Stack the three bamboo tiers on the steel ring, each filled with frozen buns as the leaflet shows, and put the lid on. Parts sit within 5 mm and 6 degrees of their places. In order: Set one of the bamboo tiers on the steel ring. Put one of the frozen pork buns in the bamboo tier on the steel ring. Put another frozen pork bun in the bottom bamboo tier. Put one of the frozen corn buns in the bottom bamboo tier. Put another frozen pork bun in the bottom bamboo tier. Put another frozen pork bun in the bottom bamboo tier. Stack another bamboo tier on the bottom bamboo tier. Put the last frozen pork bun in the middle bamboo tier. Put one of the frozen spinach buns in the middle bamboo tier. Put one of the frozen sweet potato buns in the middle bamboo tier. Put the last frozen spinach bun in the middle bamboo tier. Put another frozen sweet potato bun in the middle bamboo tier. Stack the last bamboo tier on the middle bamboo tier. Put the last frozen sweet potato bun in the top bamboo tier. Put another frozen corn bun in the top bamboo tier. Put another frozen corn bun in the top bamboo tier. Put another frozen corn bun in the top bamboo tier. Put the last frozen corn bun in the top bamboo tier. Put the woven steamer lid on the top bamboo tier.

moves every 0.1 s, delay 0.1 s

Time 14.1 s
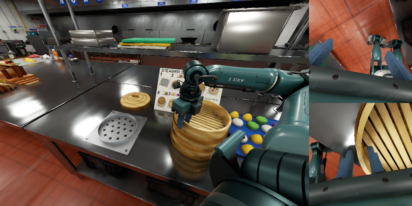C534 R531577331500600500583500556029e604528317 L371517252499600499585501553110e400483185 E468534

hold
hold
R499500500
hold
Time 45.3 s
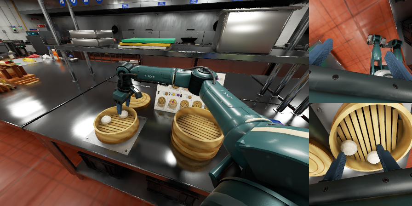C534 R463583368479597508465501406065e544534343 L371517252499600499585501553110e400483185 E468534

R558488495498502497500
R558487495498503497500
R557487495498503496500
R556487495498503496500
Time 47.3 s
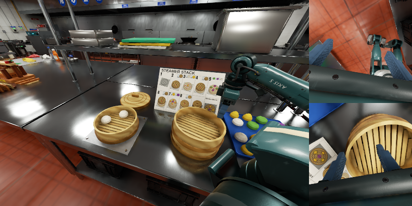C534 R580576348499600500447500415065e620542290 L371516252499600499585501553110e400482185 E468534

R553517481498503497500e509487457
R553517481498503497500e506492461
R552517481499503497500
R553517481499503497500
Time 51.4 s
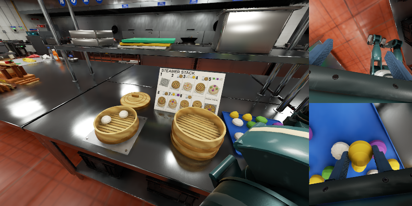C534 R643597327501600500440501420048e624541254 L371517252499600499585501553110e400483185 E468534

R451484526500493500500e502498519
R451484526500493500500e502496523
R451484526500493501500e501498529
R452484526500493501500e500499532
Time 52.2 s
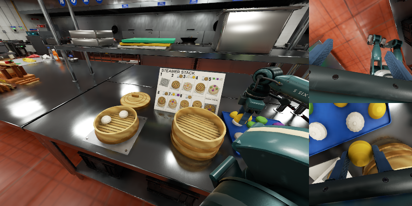C534 R602584349501600500457500410048e624539275 L371517252499600499585501553110e400482185 E468534

R452484526500493500500
R451485525500493501500
R451486524500493501500
R450487522500493500500
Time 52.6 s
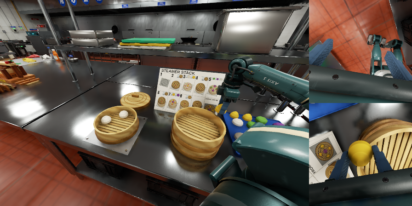C534 R582578360500600500466500406048e619538294 L371517252499600499585501553110e400483185 E468534

R448490519500493500500
R446493515501493500500
R445496513501493500500
R444499510500493500500
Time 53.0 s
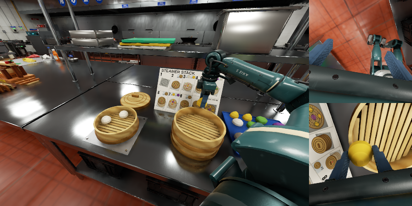C534 R563574367500600500474500403048e610537311 L371517252499600499585501553110e400483185 E468534

R443502507500493500500
R444505503500493500500
R445508500500493501500e468498525
R444510498500493501500e466498524
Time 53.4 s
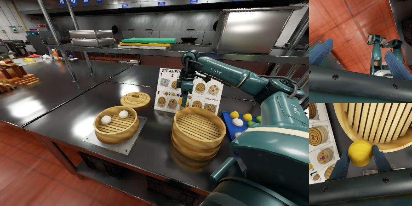C534 R536575370501600500486500401048e597538325 L371517252499600499585501553110e400483185 E468534

R444510497501493501500e464500523
R444511496501494500500e460502522
R444510496500494500500e458502520
R444511496500493500500e455503518
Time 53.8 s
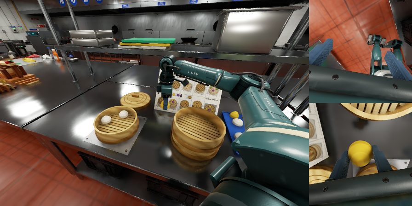C534 R516579369500600500494500400048e582537335 L371517252499600499585501553110e400483185 E468534

R445511497500493501500e456502514
R445511497500493501500
R445510496501493500500
R443511496501493500500
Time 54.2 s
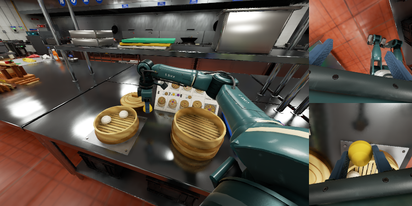C534 R492584367500600500504500400048e562538342 L371517252499600499585501553110e400483185 E468534

R444511497501494500500
R444511497500494501500
R446510497500493501500
R450510497500493501500
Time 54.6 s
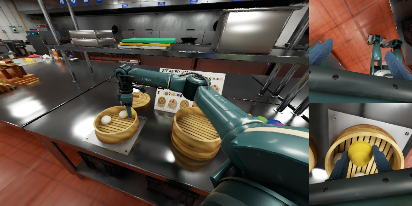C534 R466589366500600500515500401048e540540343 L371517252499600499585501553110e400483185 E468534

R457508497501495500500
R467506498501496500500
R478504499
R490502500500499501500
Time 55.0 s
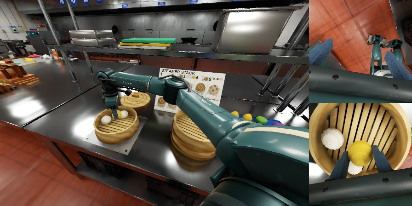C534 R449592365500600500522500402048e521540339 L371517252499600499585501553110e400483185 E468534

R497501500
hold
hold
R500508501
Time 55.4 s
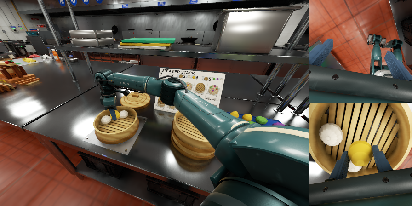C534 R447593365500600500522500402048e518541338 L371517252499600499585501553110e400483185 E468534

R500518501
R500525501
R500526501501499500500
R500523500
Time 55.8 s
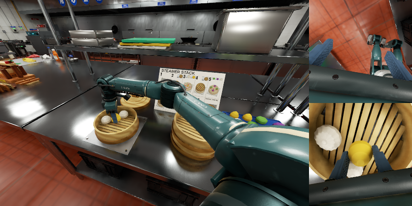C534 R448600365500600500522500403048e518544338 L371517252499600499585501553110e400483185 E468534

R500516500
R500510500
R500507500500500500514
R500505500
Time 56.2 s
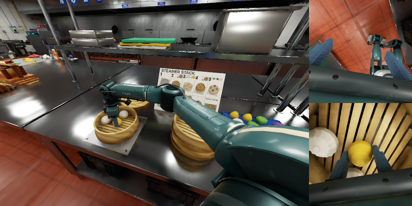C534 R448606365500600501523501403048e518547337 L371517252499600499585501553110e400483185 E468534

R500502500
hold
hold
hold
R500488500
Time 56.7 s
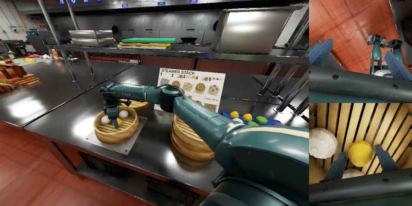C534 R448607365500600501523501403062e517548337 L371517252499600499585501553110e400483185 E468534

R501476500500500500510
R508463500
R518459501
R534466502
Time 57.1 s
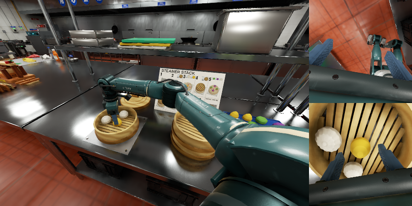C534 R449599365500600501523501403072e519544338 L371517252499600499585501553110e400483185 E468534

R548478502499499499500
R556486503
R557488503
R558490502500499500500
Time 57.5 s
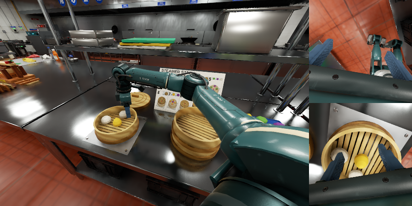C534 R469587366500600501524501403072e538539343 L371517252499600499585501553110e400483185 E468534

R558492502
R558493503499499499500
R558494503499499499500
R559495503
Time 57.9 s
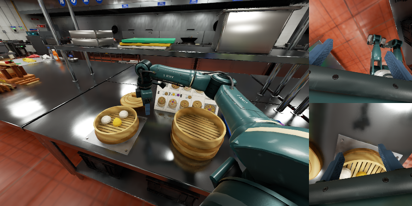C534 R494583367500600501525501403072e561538342 L371517252499600499585501553110e400483185 E468534

R559496502499498500500
R558497503
R558499503
R558500503500499499500
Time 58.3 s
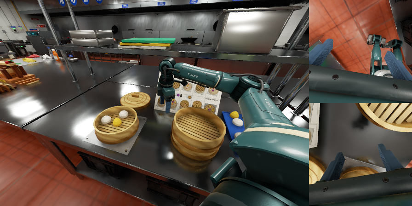C534 R515582368500600500527501404072e582539335 L371517252499600499585501553110e400483185 E468534

R559500503
R559500503500498500500
R559500502
R558500502
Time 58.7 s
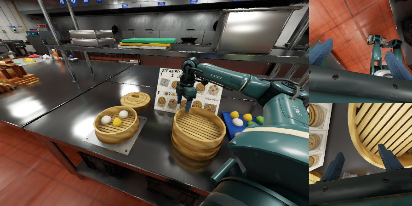C534 R543581369500600501529501404072e598539324 L371517252499600499585501553110e400483185 E468534

R558500503500499499500
R558500503
R559500503500499499500
R559502503
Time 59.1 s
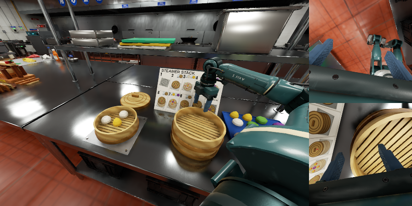C534 R567581370500600501530501405072e610538311 L371517252499600499585501553110e400483185 E468534

R557503503500499500500
R557506503500498500500e512501481
R558509503e510502484
R556513503500499499500e507502488
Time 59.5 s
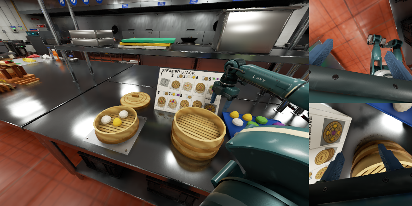C534 R591583371500600500533500405072e616537302 L371516252499600500585501553110e400482185 E468534

R556517503500499499500
R554521503
R552523502500499500500
R546523502
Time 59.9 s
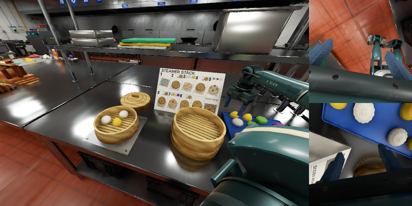C534 R612590372501600500534500406072e618537297 L371517252499600499585501553110e400483185 E468534

R540523502
R529518502501499499500
R519513502
R509507501
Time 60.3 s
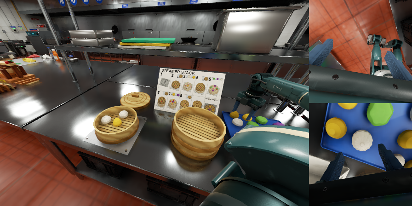C534 R630599373501600500535500406072e617537299 L371517252499600499585501553110e400483185 E468534

hold
hold
R500499500
R500501500
R498510498
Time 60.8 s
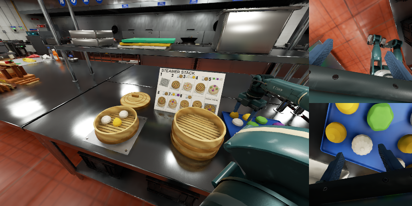C534 R631600373501600500535500406072e617537299 L371517252499600499585501553110e400483185 E468534

R497520496499500501500
R497526496
R498526498500500500500
R499521499
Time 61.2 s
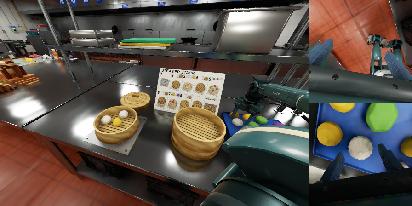C534 R630609372500600499535499406072e617538300 L371517252499600499585501553110e400483185 E468534

R500514500500500500460
R500507500500500500460
R499503500500500500460
R500501500500500500460
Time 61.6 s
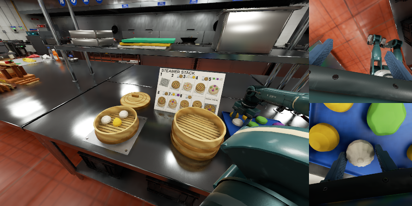C534 R630614372500600500535500406060e616538301 L371517252499600499585501553110e400483185 E468534

R500500500500500500490
R500500500500500500490
R500500500500500500490
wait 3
R500489500
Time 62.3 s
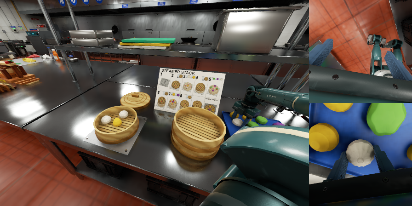C534 R630614372500600500535499406053e616538301 L371517252499600499585501553110e400483185 E468534

R499477500
R492465499500499500500e506500489
R482460498500498500500e505501488
R469462496500495500500
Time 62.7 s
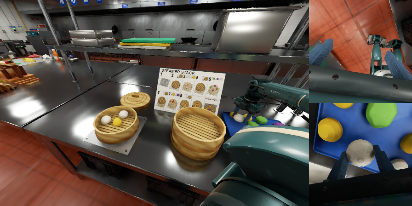C534 R627603371501600500536500407053e617537298 L371517252499600499585501553110e400482185 E468534

R458468494499493500500
R451472493499492500500
R450473493499492500500
R451474493500492501500
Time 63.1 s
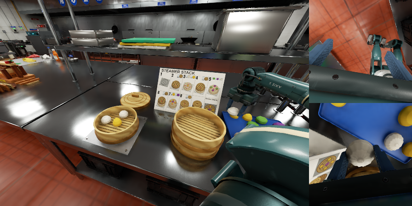C534 R610590369501600500545499411053e619537295 L371517252499600499585501553110e400482185 E468534

R449474493500492501500
R448476493499493501500
R447478493499493500500
R446482493500493500500
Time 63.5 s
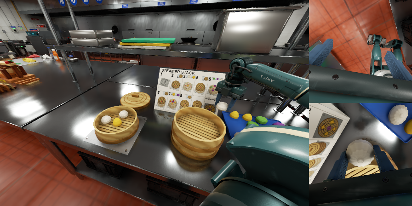C534 R589579366501600500554499416053e618537297 L371517252499600499585501553110e400482185 E468534

R445486492500493500500
R444490492499493501500
R444494492499492501500
R443498492500491500500
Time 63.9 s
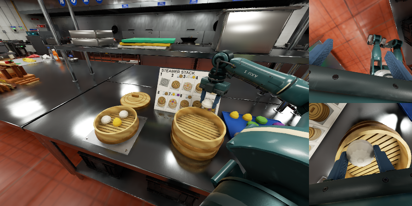C534 R566573363501600500563499422053e613537306 L371517252499600499585501553110e400482185 E468534

R443502492500490500500
R444506493500491501500e476499529 Le500500499
R444508493500492501500e473498529
R445508493500493500500e470500528
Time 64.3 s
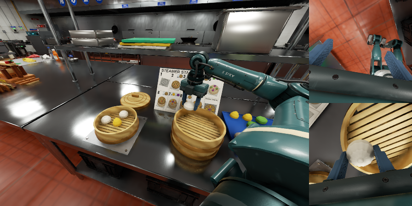C534 R542575360501600500572499431053e604538318 L371517252499600499585501553110e400483185 E468534

R445510492500493500500e466501528
R444510493500492500500
R444509493500492501500
R444510492500493501500
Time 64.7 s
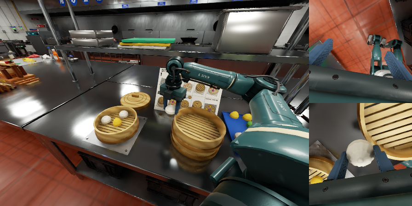C534 R522578357501600500579499438053e590538331 L371517252499600499585501553110e400483185 E468534

R444510492500493501500
R445509493500493500500
R445509493500492500500
R445509492501492500500
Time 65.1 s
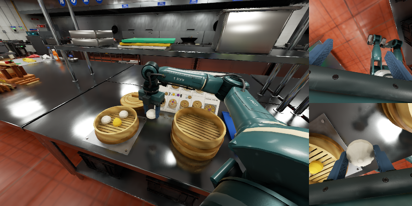C534 R495583354501600500585499448053e570540340 L371517252499600499585501553110e400483185 E468534

R444509492501492501500
R444509492500493501500e449500504
R444510493500493501500
R444509493500492501500
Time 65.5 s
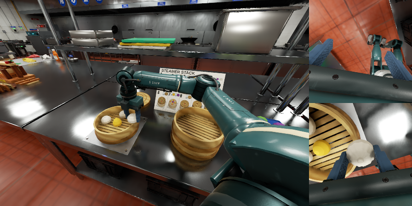C534 R472587351501600500591499457053e549541343 L371517252499600499585501553110e400483185 E468534

R446509493500493500500
R450508493501493500500
R457507494501494501500
R468505496500495501500
